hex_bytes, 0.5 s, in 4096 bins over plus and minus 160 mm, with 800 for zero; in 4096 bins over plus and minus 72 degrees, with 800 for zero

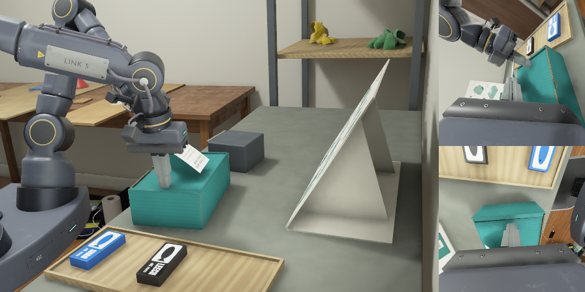R -132 345 843, 4 99 14, -97 0 25, 0. L -137 278 942, 38 27 -88, -40 91 10, 0. Base. Camera 1237, -2 31 95, 100 6 0

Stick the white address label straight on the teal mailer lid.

74973F6E07FC84680FFCA7E799484B7407FD722FFF800800800
